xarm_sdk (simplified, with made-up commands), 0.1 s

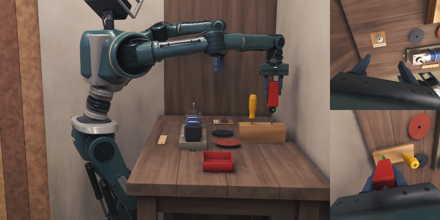R 619 -365 208, 1 0 -100, -87 48 0, 42. L 583 3 278, 0 -1 -100, -78 -62 0, 78. Base. Camera -495 -1704 448, 41 89 -18, 91 -42 0
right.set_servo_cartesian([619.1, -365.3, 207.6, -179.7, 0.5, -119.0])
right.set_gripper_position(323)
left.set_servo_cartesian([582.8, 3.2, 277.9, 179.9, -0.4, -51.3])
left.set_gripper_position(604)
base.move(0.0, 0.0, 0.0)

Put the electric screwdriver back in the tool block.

right.set_servo_cartesian([618.2, -364.9, 186.5, -179.8, 0.6, -119.0])
right.set_gripper_position(246)
left.set_servo_cartesian([582.5, 3.5, 278.2, 180.0, -0.4, -51.3])
base.move(-0.2, 0.0, 0.0)
